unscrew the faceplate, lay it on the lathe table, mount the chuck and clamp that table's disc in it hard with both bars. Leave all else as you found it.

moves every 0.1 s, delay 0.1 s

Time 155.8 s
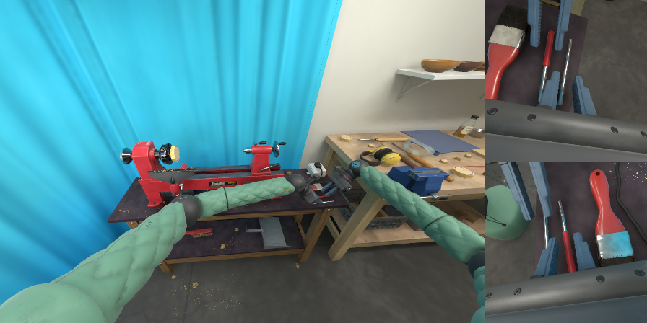C538 R612671404433573486479500598028e667620286 L600671392573568511515500401022e442626339 E495536

R509457501500500500540 L488458497500500500540
R509457501500500500535 L489458497500500500540
R509461500500500500540 L490461497500500500540
R507468500500500500525 L491469498500500500526
R504477500 L494477498
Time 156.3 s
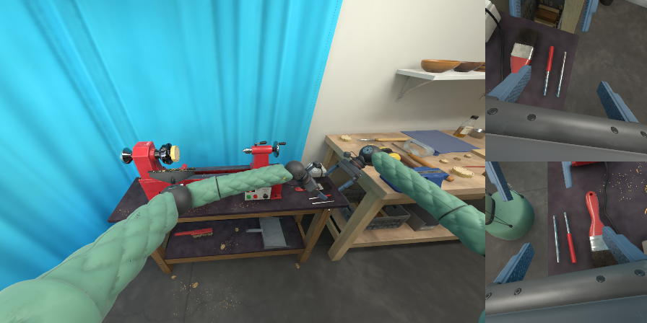C538 R617651405433573486479500598110e672611287 L595651392573568511515500401110e435617344 E495536

R502486500 L497487498e503493503
hold
L499498499
hold
hold
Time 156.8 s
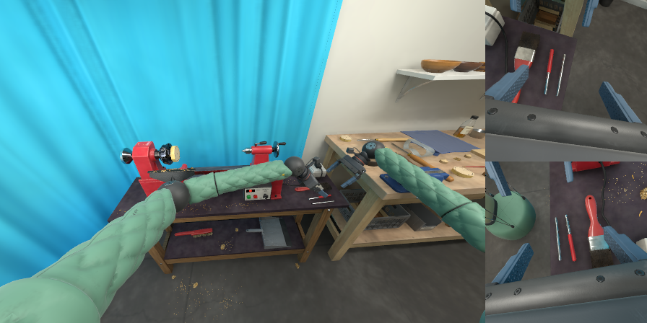C538 R618648405433573486479500598110e672610287 L594648391573568511515500401110e434615344 E495536

hold
hold
hold
hold
hold
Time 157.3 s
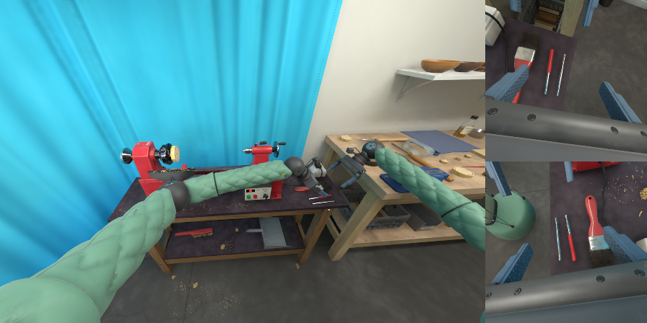C538 R618648405433573486479500598110e672610287 L594648391573568511515500401110e434615344 E495536

hold
hold
hold
hold
hold
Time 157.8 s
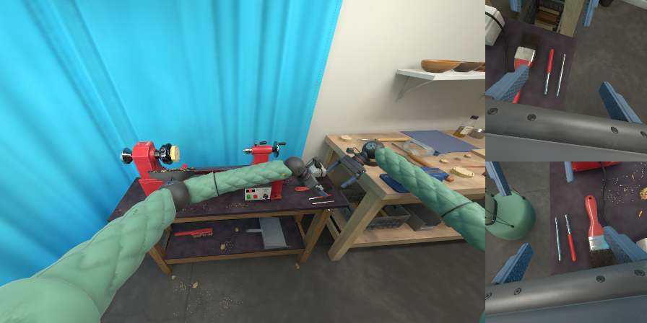C538 R618648405433573486479500598110e672610287 L594648391573568511515500401110e434615344 E495536

done
